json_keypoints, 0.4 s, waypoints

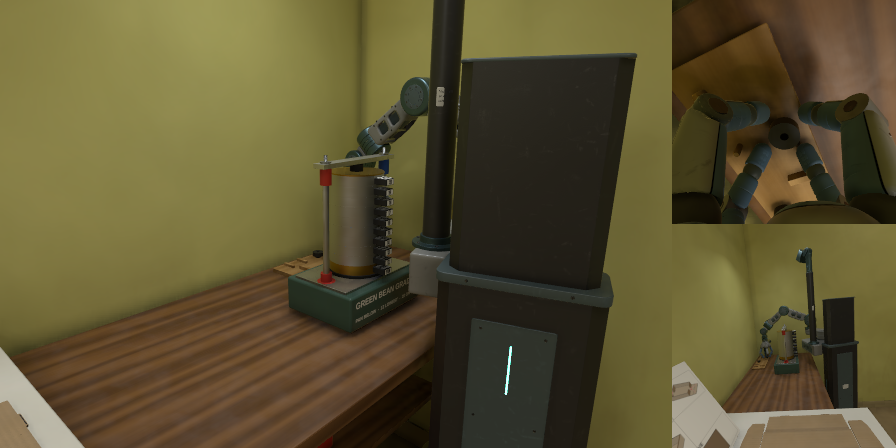R 374 504 31, 0 0 -100, -99 -10 0, 46, tips 0 -33 158, 32 0 158, 0 32 157, -33 0 158. Base. Camera -922 -41 478, 87 42 -26, 43 -90 0
{"arm": {"points": [374.4, 504.2, 150.7, 406.9, 507.7, 30.7, 341.2, 500.9, 30.8], "thumb": [0.0, -32.6, 157.9], "index": [32.4, 0.0, 157.7], "middle": [0.0, 32.5, 157.5], "ring": [-32.7, 0.0, 157.8]}, "base": [0.0, 0.0, 0.000]}

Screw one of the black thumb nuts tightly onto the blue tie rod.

{"arm": {"points": [374.3, 503.9, 151.1, 400.8, 506.9, 31.0, 347.2, 501.3, 31.2], "thumb": [0.0, -25.4, 158.0], "index": [26.4, 0.0, 157.7], "middle": [0.0, 27.5, 157.5], "ring": [-25.8, 0.0, 157.8]}, "base": [0.0, 0.0, -0.001]}
